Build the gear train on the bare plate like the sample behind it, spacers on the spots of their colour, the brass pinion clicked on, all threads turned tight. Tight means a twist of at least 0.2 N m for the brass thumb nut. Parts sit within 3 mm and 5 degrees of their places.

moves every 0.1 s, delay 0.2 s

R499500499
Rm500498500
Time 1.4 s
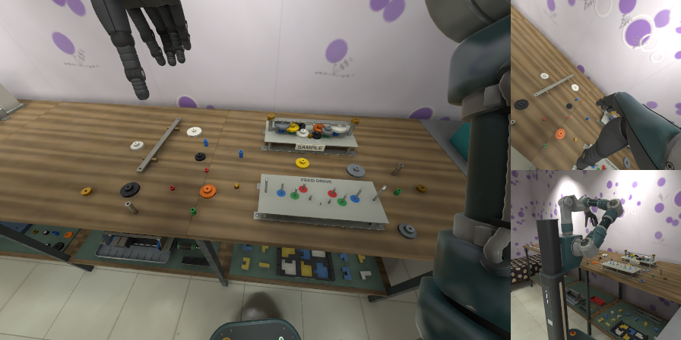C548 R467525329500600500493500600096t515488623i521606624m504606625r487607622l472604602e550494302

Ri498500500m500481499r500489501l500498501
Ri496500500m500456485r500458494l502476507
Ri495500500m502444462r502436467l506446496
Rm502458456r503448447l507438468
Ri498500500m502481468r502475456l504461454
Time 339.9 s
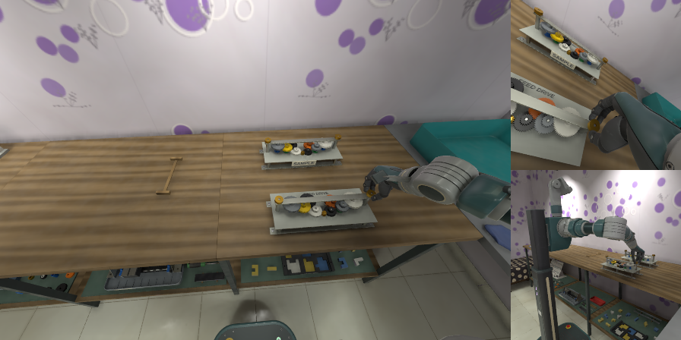C548 R592618338500600499515501599015t511533623i525562625m505564624r490542556l478541551e629550243

hold
hold
R500499500500522500500
R500499500500541500500t511523491i497489496
R500499500500537499500
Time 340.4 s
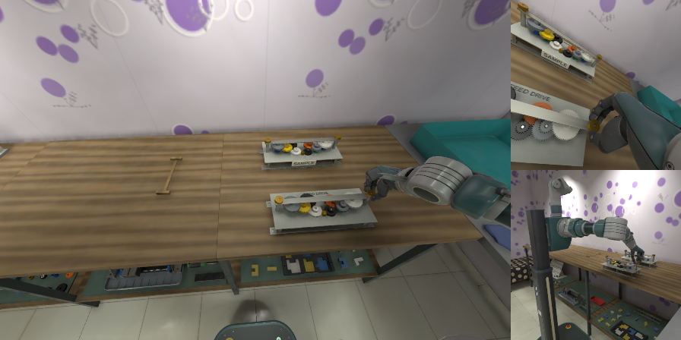C548 R592618338499600500528500596015t512533623i525563625m506564624r490543556l478542551e629551246

R500499500500519499500t512523491
hold
Rt513524491
R499499500
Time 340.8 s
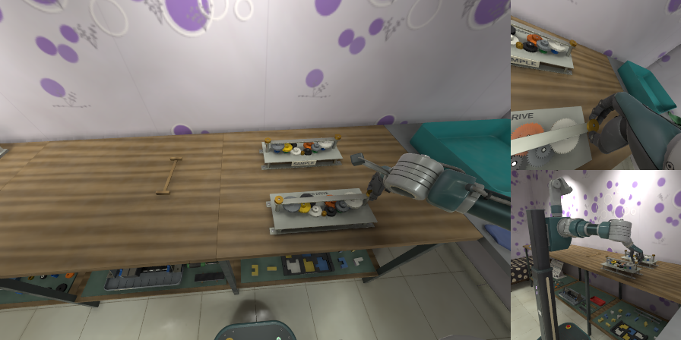C548 R592618338501600501558499582015t511532623i524563625m506563624r490543556l478542551e628553252

R499499500500508501500t514524491
R498499500499530501500
R497499500499541501500e492509540
R497499502500529500500t514524491i496485495m500496499
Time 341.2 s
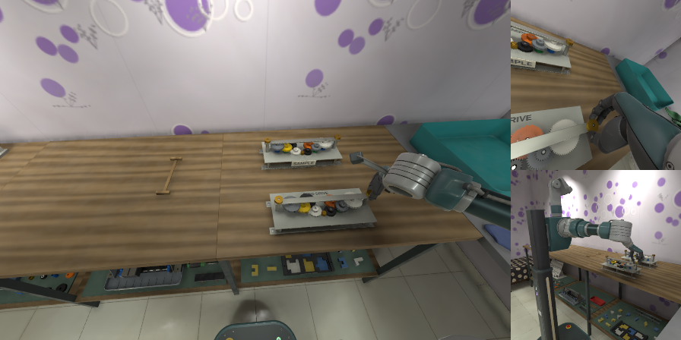C548 R593618338500600500570500571014t512533623i524564625m506560623r490543556l478542551e627555257

hold
R498499501500502500500t518524490
hold
Rt515521492i499487496m500497499
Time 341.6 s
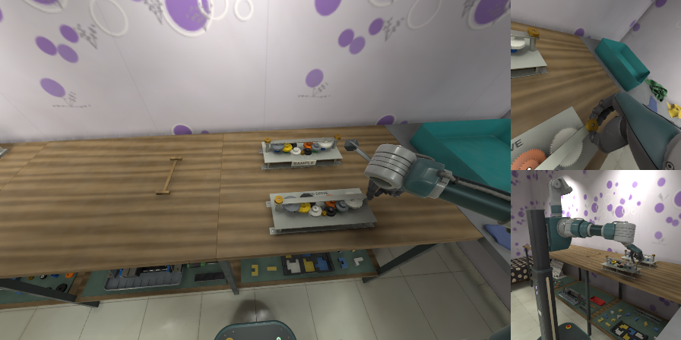C548 R593618338501600501586499552014t510533623i523564625m506560623r490543556l478542551e625556263

Rt505509498i500494499m500501500
R497498503t498499500i501500500m500502501
Rt498498500i500501500m500503501
R497498502i500502500m500503501
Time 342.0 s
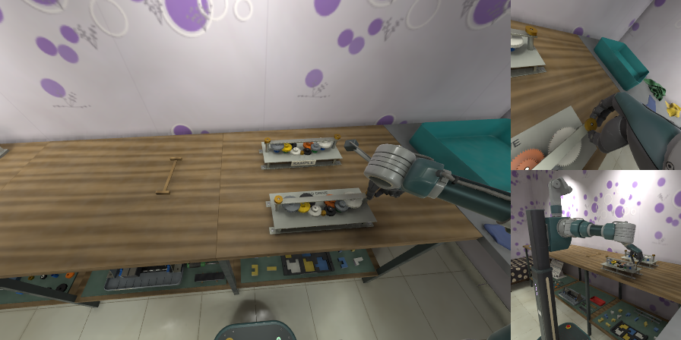C548 R593618338501600500586499551014t512532623i523565626m506559623r490543556l478542551e625556264

R497499501t501498500i500502500m500503500
Rt502496500i500504500m500505500
Rt504493500m500508500r500500503l500499501
Rt505494501m501508501r500498506l501498505
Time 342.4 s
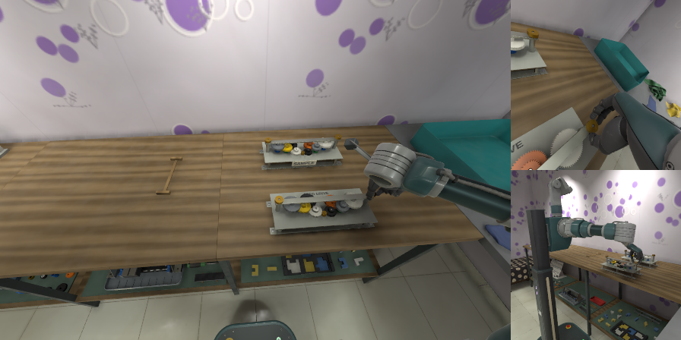C548 R592617338501600500586499551021t509529623i523567626m506564624r490543556l478542551e625556264

Rt504497501m501505501r500496505l500498504
Rm501501501r500498505l501498504
Rm500499500r500501503l500499505
Ri501500500r500501503
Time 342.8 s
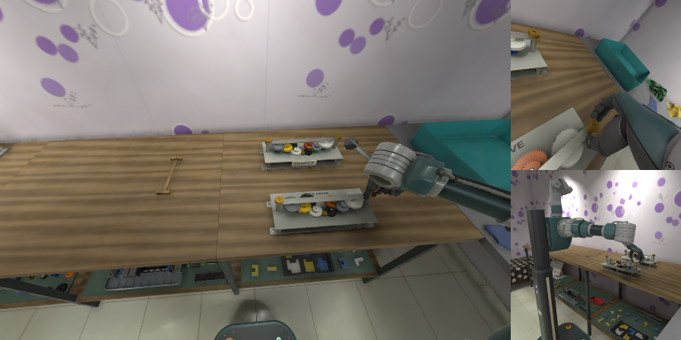C548 R592617338500600500586500551033t514523624i523570626m507572625r490540562l478539555e625556264

Rr500500502
R499499499500495500500
R499499499500482500500r500499501
R500500499500470500500
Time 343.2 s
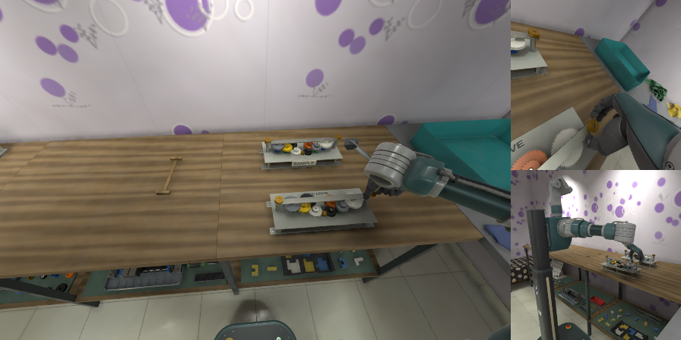C548 R592617338500600500585500553032t515523624i524570626m506571625r490541565l478539559e625556263

R500500498500463500500
R499499498501468500500
R499498499501481500500
hold
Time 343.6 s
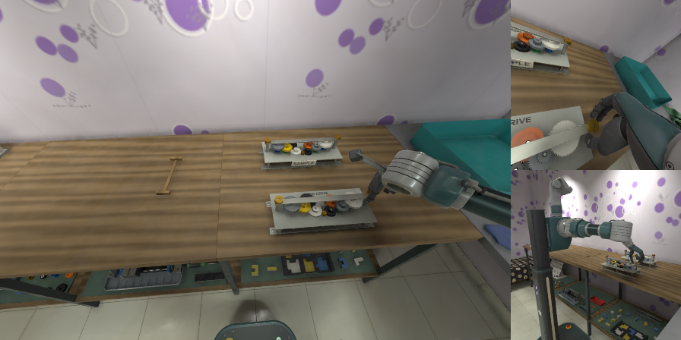C548 R592617338500600500554500584032t515523624i524570626m506571625r490540566l478539559e628553252

hold
hold
hold
R499501499
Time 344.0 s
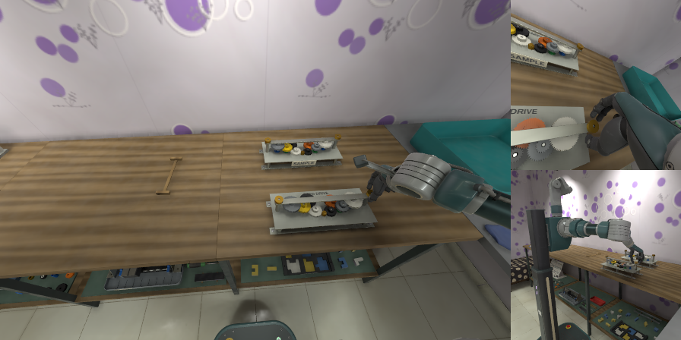C548 R592617338500600500549500587032t515523624i524570626m506571625r490540566l478539559e628553250

Rt500503500i500496500m500498501
R498501500t500509500i500494500m500492501
Rt500511500i500494500m500489500
R499500499t500505500i500493500m500494500
Rt501501499i500498499m500498499
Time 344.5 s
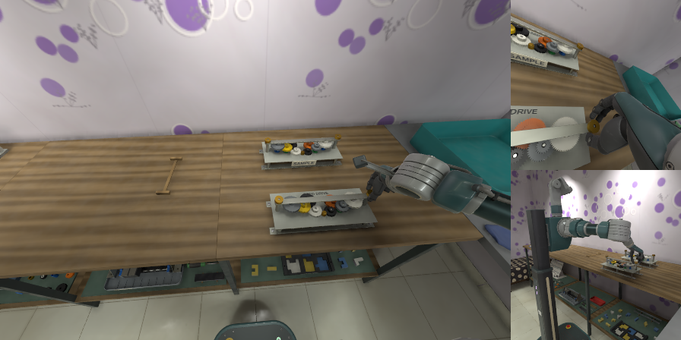C548 R592618339500600500549500587023t515528625i524566626m506566626r490540566l478539559e628553250

Rt502513496i499494498m500493497r500500499l501501499
Rt503526490i498489495m499487493r500500497l501501497
Rm499487494
R499499499500502500500r500500497
R499499499500511500500t504527489i498489496m499485493r500500497l501500498
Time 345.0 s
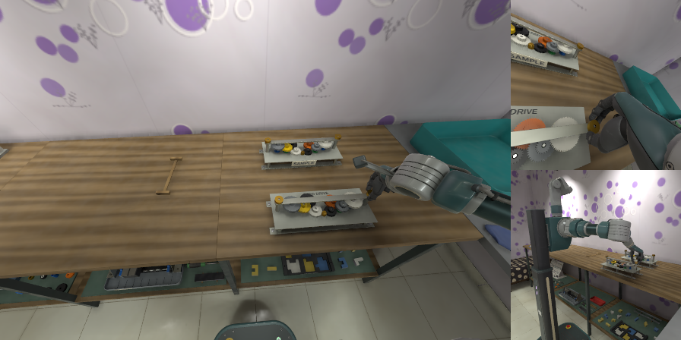C548 R592618339500600500549500587018t514530624i524562625m507564626r490540565l479539558e628553250

R500499499500521500500t505530488i497487496m499483492l501501498
R500499499500527500500t506531486i497486495m499481491r500500497l500500498
R500499500500529500500t508531487r500500497l500500498
R500499500499529500500m500484492l500500498
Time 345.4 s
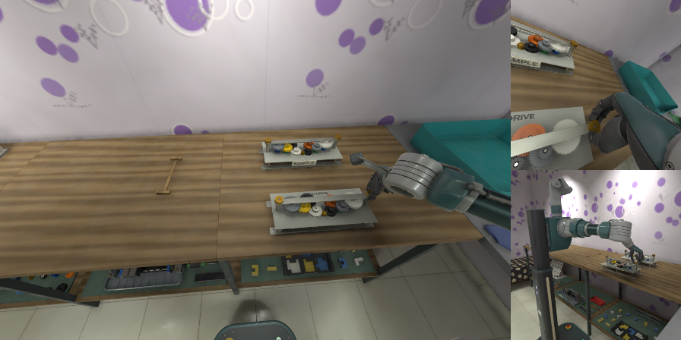C548 R592618339500600500561500579016t512531624i524562625m506564625r490540561l479540555e628554254

R500499499499529500500
R500499498499528500500t509531486i498489496m499483492r500501498l500501498
R500499497500527499500t512531486
R500498497500518499500t515531486m499481491
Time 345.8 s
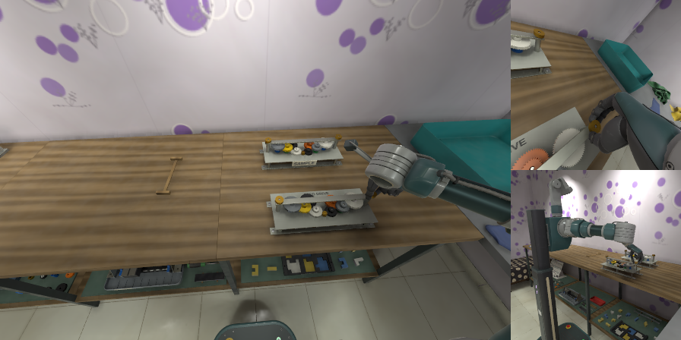C548 R592618339500600500587500550015t509531623i524559624m506564625r490540558l479540553e625557264

R500498498500508500500t516531487m500483492r499501499l500501499
hold
Rt518530487r499502499
Rt518529488i496489496m500485493
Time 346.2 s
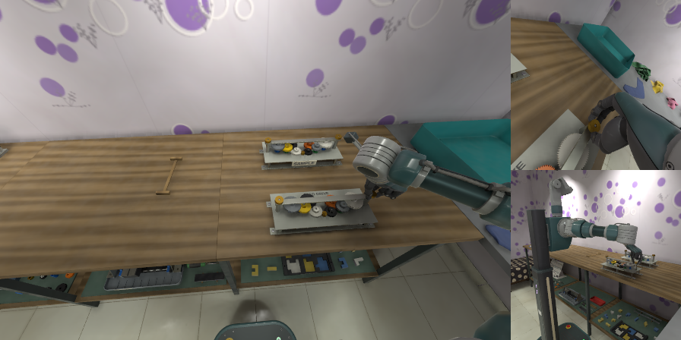C548 R592618338500600500596500527013t507533623i525559624m506563625r490541556l478541551e623559270

R500498498500507500500t519527489i496490496e499497504
R500498498500518500500m500486494
R499498499500521500500t520526490m500487494
Rt521529489i496484495m500485494
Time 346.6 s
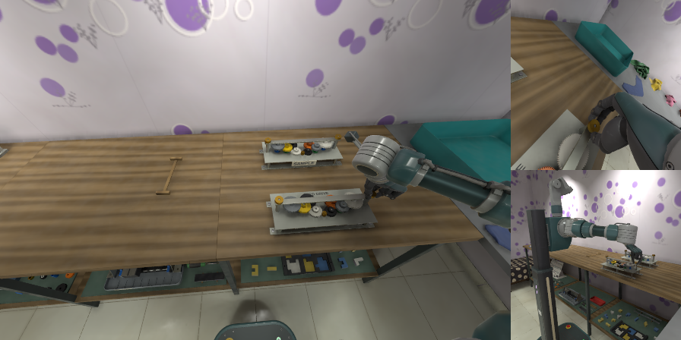C548 R592618338500600500598500522014t506532623i525560625m505562625r490543556l478542551e623559271

Rm500488495
R499499503501501500500i496481494m500492498
R499499503t518525490i496483494m500495498
Rt516521493i497485495m500497499
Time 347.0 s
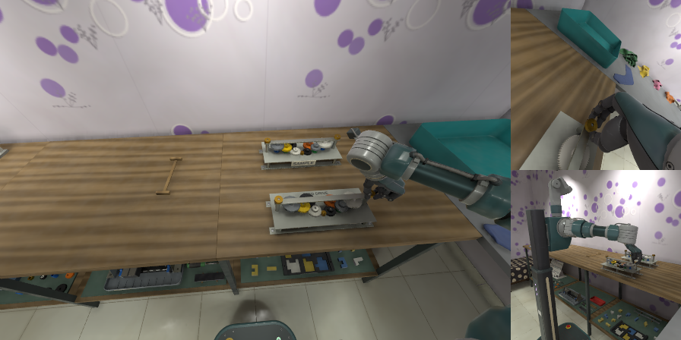C548 R593618338501600499600499507011t509533623i525563626m506556623r490543556l478542551e621560276

R498499503501502501500t513515496i498489496m501500500
R498499504501512501500t512512497i498490497m500501501
R498499504501521501500t511510498i498491497m500501501
R498499504501517500500i498492498
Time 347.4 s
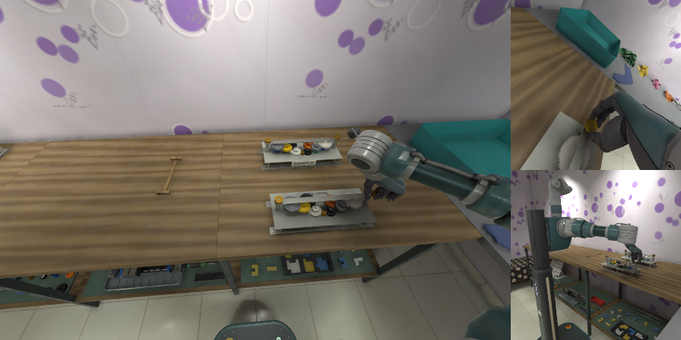C548 R593618338501600499600499501012t508533623i524562626m506557624r490543556l478542551e620560277

R498499503501508500500
R498500502t513511498i498491497m500498499
Rt513510498
hold
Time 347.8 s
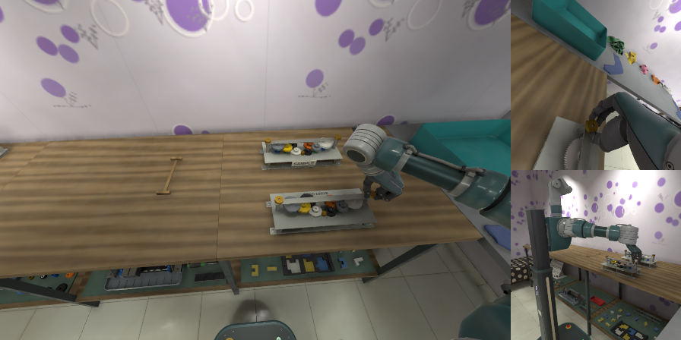C548 R593618338501600499599499485013t508533624i524563626m506559625r490543556l478542551e619561280

Rt506505499i499496499m500499500
R498499502t500500499i500500501m500500501
Rt500499500i500501500m500501500
Rt501498500i500502500m500502500
Rt501498500i500502499m500502499
R499499501t501497500i500503500m500503500
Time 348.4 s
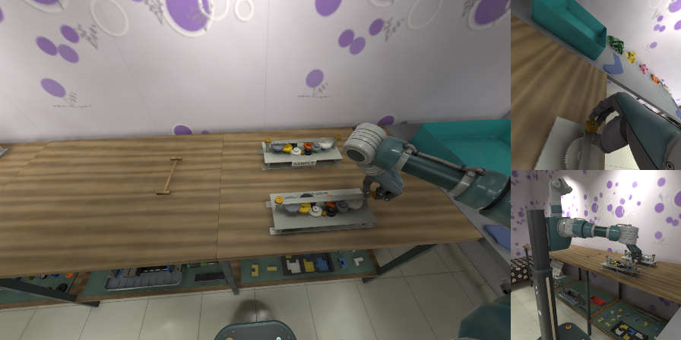C548 R593618338501600499599499485016t507531623i524564626m505560625r490543556l478542551e619561280

Rt504492501i500507500m501509500r500500503l500499503
Rt506493501i499505500m501511500r500499504
Rt506495501r500498507l501498506
Rt504499500i500500499m501502500l500499503
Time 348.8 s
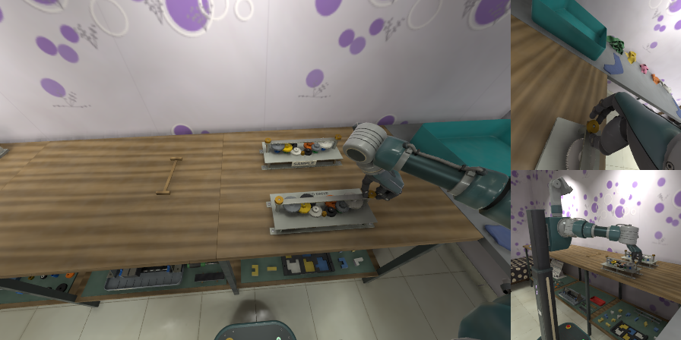C548 R593618339501600500599499485027t509526624i524569626m506567625r490542557l478541552e619561279

Rr500500504l500500503
Rm500498500r500500502l500500502
Rt501500500r500500502
R499498499
R499492499r500500502l501500501
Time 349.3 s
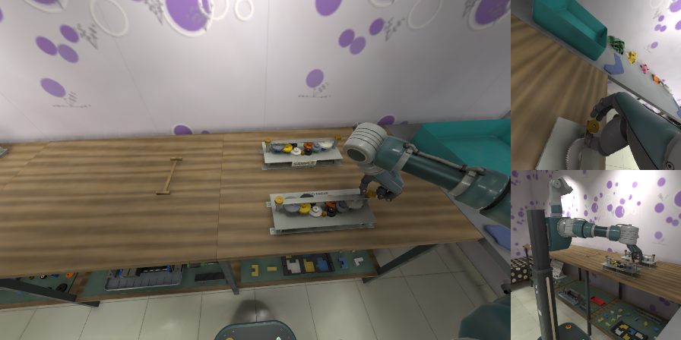C548 R593618339500600500599500485032t514524624i524570625m506571625r490541564l478540558e619561279

R498485498e502489499
R496475494r500499501e503475499
R494467489t500497500i500503500m500503500l500499501
R490465483t500491500i500509500m500509500
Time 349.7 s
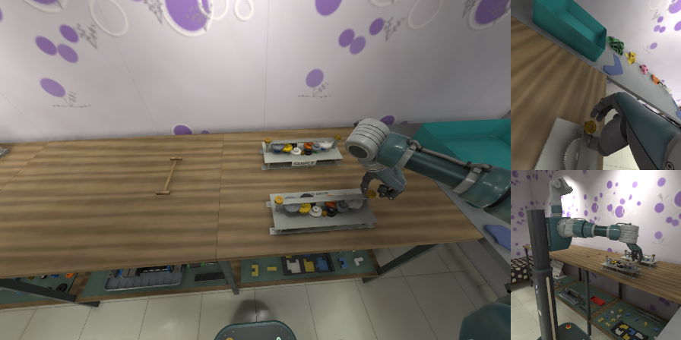C548 R592614338500600500599500485032t515523624i524570625m506571625r490541566l479540559e619559279

R489469479t500486500i500513500m500513500e502463492
R491477482e502470492
R494484487e502481493
R497492493e501491496
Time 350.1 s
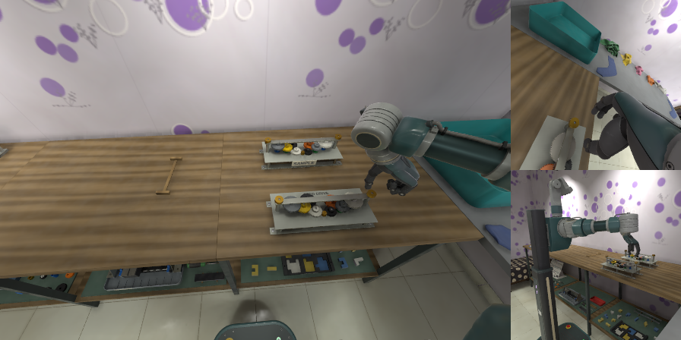C548 R589601332500600500599500485052t515513624i524581625m506581625r490540566l478539560e620545277

hold
hold
hold
R498499499
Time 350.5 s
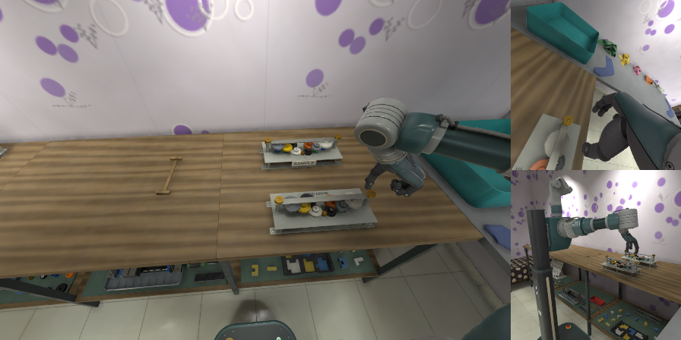C548 R588598330500600500599500485059t515509624i524584625m506584625r490540566l478539560e620540276

R498500499500498500500t500507500i500494500m500495500
R499501500500495500500t500512500i500489500m500489500
R500502501500490500500t500513500i500488500m500488500
R501503501500486500500t500504500i499498500m500498500
R501505502501483500500t501514498i499494499m500494499r500501498l501501498
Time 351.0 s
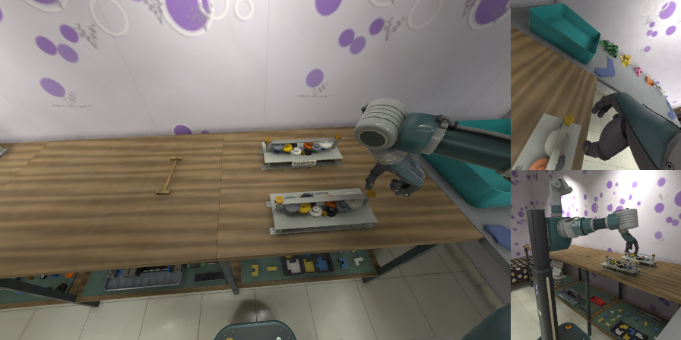C548 R588599330500600500599500489044t515517624i524576625m506577625r490540566l478539560e620541275

R501506503501481500500t500501500i500498500m500498500r500501500l501500500
R501506503500480500500t501505499i500495499m500495499r500500499l501500500
R501505502500479500500t501515496i499490498m500490497r500500498l500500498
R501505502500479500500t500498501i500501501m500500501r500500501l500500501
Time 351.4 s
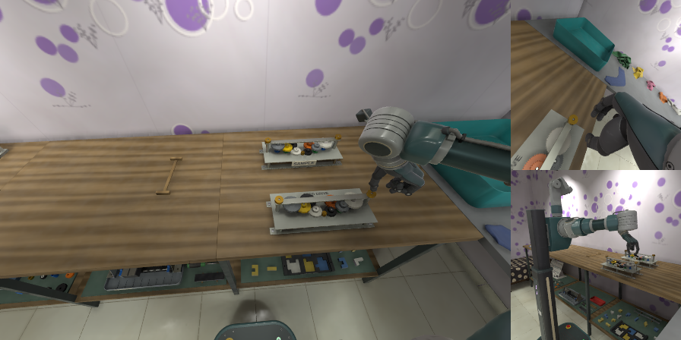C548 R589601331500600500599500510029t515527623i523571625m506571625r490540565l479539559e622543272

R501505502501480500500r500500501l500500501
R501506503501480500500i501506501
R501506503501480500500m500502500
R501506503500480499500
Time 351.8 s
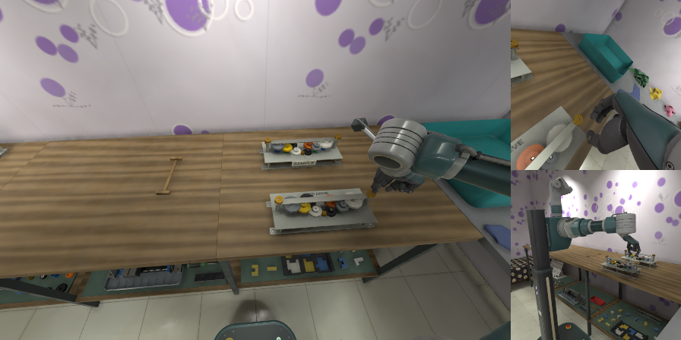C548 R590603333500600500591500542029t515526624i523570626m506570626r490540566l479539559e625547263

R501505502500480500500
R501505503501479500500
R501505502501480500500
R501505503501480500500
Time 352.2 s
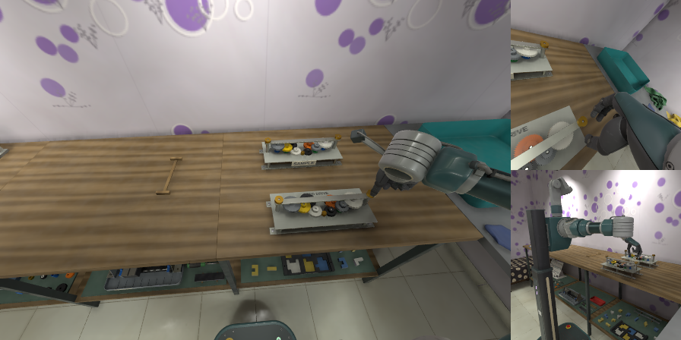C548 R590606334500600499578500563032t515523625i524571625m506571625r490540566l479539559e627550258

R500506503500480500500
R501506503500480500500
R501506502500480500500
R501505502501479500500
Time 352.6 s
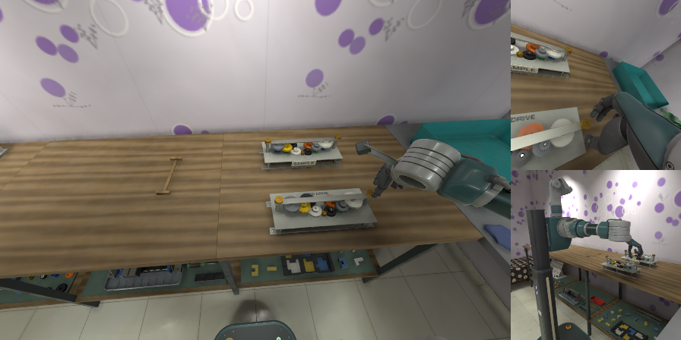C548 R591608336500600500557500582032t515523625i524571625m506571625r490540566l479539559e628553250

R501505502501479500500e499510483
R501505503501480500500e500509486
R501505503501482500500e500507488
R501505502500484500500
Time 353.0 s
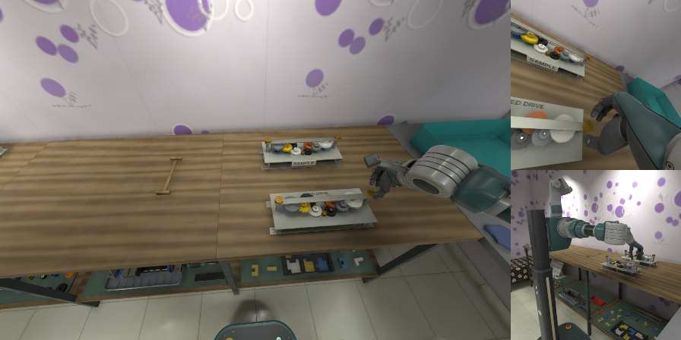C548 R592611337500600500531500595032t515523625i524571625m506571625r490540566l479539559e628556243

R500503501500488500500
R500501500500493500500
hold
R499499499
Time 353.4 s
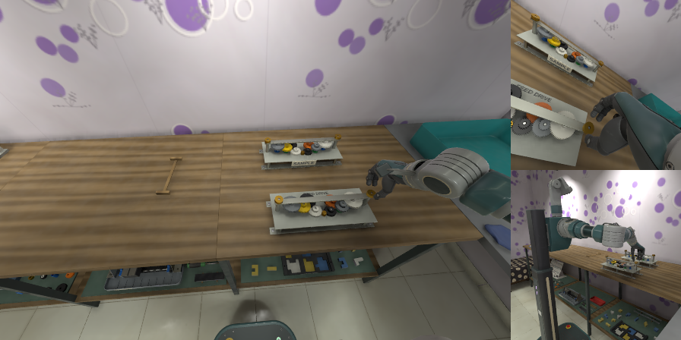C548 R592613339500600500509500600032t515523625i524571625m506571625r490540566l479539559e628557240

hold
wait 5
R499505499
R499510499
R499513499
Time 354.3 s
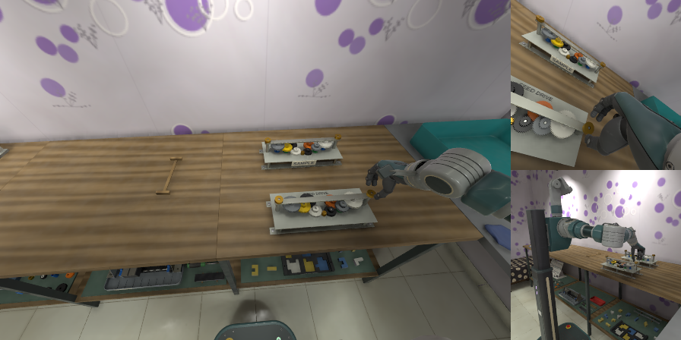C548 R592613339500600500507500600032t515523625i524571625m506571625r490540566l479539559e628557240

R499510499
R499507499
hold
hold
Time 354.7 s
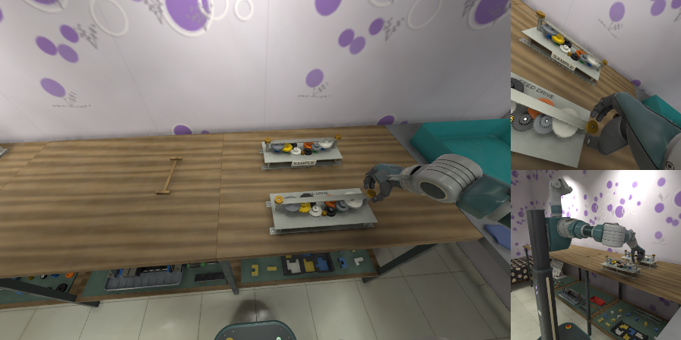C548 R592617339500600500507500600032t515523625i524571625m506571625r490540566l479539559e628557241

hold
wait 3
R499498499
R498498499t500505500i500498500m500497500
Rt500507500i500493500m500492500
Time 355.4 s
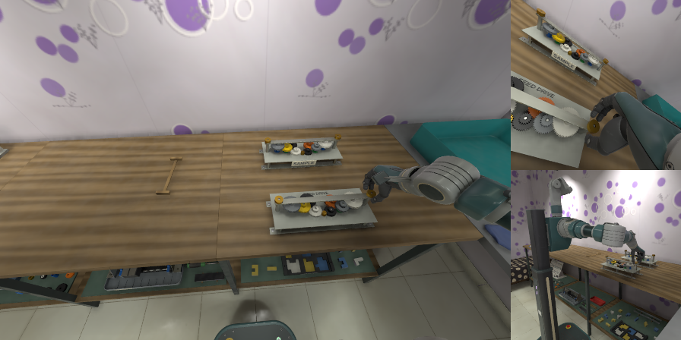C548 R592618339500600500507500600032t515523625i524571625m506571625r490540566l479539559e628557241

Ri500489500m500489500
Rt500506500m500495500
Rt500500499i500495500m500500499
Rt500508497i499499499m500496498
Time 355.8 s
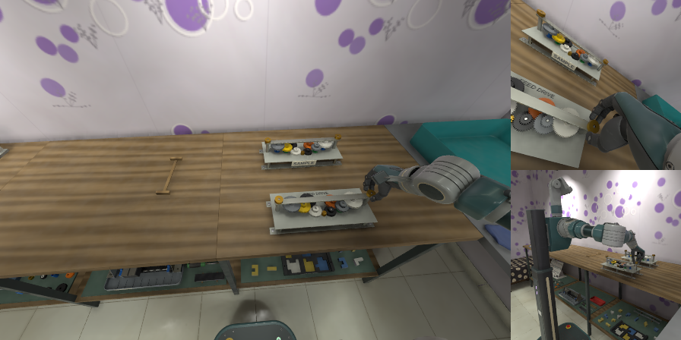C548 R592618339500600500507500600019t515528625i524562625m506564626r490540566l479539559e628557241

Rt502522493i498493497m499489496r500500497l500500498
Rt503528490i498489496m499486495l501500497
R499499499500501500500i498489496m499486494r500500497
R500499499500510500500i498488496r500500497l501501497
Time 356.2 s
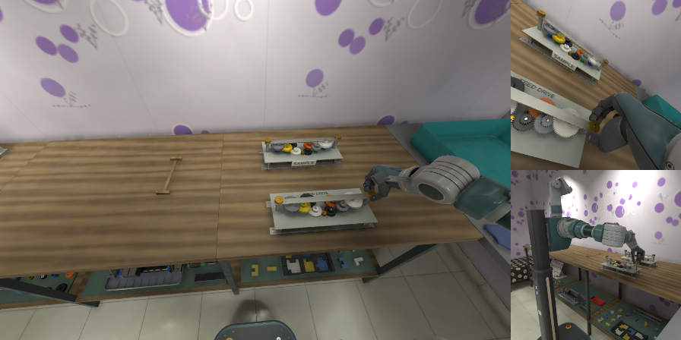C548 R592618339500600500507500600017t515531624i523562625m506563625r490540565l478539558e628557241

R500499499500521500500t502525490i498489496r500500497
R500499499500527500500t503529488i498487495m500484493l500500498
R500499499500528500500t505532486i498486495m500482492r500500497l500500498
R500499499500528500500t507535483i497485494m499479490l500500498
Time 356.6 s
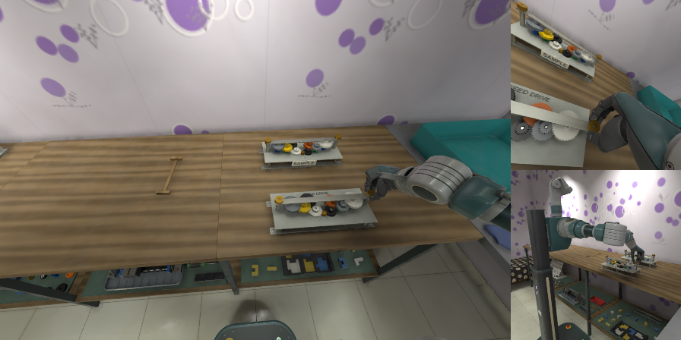C548 R592618338500600500525500597016t513531624i524560625m506564625r490540561l479540555e629556243

R500499499500526500500t509535484m499479490r500501497l500501498
R500499500500518499500t511533485m500480490l500501498
R501499499t513531486i497487495m501481491r500501498
Rt514530487i497489495m499483492r500501499l500501499
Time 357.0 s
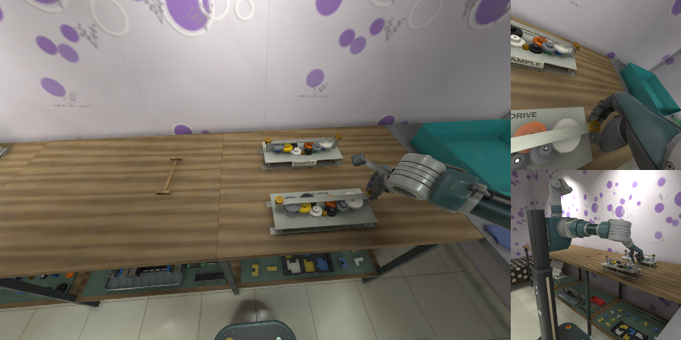C548 R592618338500600501557500582013t508533623i524559624m505563625r490540558l478540553e628553251

Rt515528489i497490496m499484493l500501499
Rt515526490m500484493r500501499
R500499499499506500500t515525490i497490496m499484493r499501499
R500499499499516500500t515525491r499501499
R500499499500519500500t515524491m499485493r500501499
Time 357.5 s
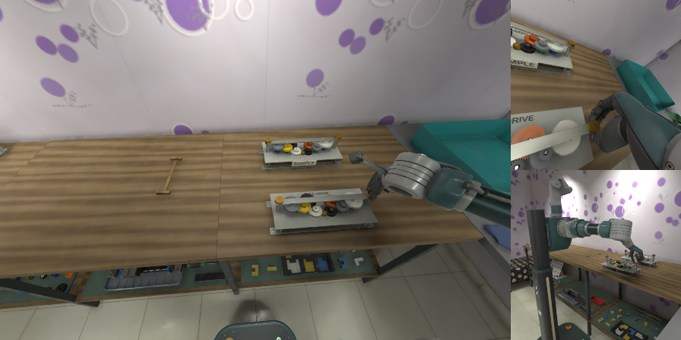C548 R592618339500600501560499580014t509532623i525560624m507563626r490542556l478542551e628552254

R500499499500512500500t516524491i497491497
R501499499500505500500m499484493r500501500
Rt518525490
hold
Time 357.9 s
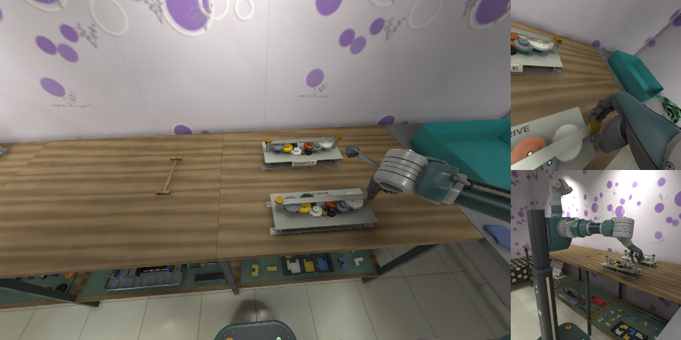C548 R592617339500600500573500568015t509531624i525559624m506564626r490543556l478542551e627551259

R500500499500503500500
R500500499500512500500
R501500498499520500500t504525490i497489496m500481491
R500499496499516500500t492518492m500483493
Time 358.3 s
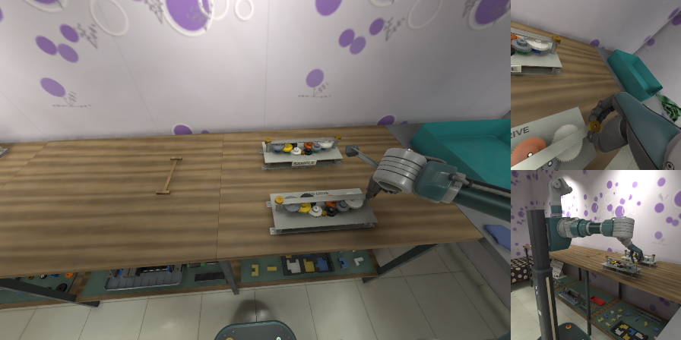C548 R592617339500600501574499567012t521534623i524558624m505564626r490543556l478542551e627550260

R497499495t491512495i498490496m500486494
Rt491508497i498491497
Rt491504499i499493498m500489495
Rt490499502i500495499m500491497
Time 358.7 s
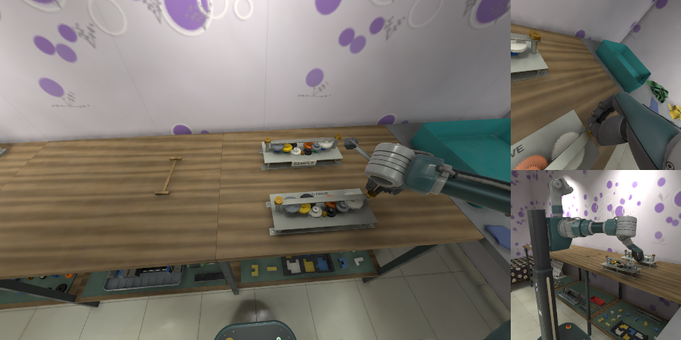C548 R592617339501600501585499552000t527551617i523555624m506559625r490543556l478542551e624549264

Rt492496502i500497499m500492497l500500501
R497499494t490487504i500504500m500499498r500498504
Rt489476506i501511501m499507499r500497508l501498505
Rt488473506i501514501m499510499r500498506l501497507
Rt487470506m499510500l501498506
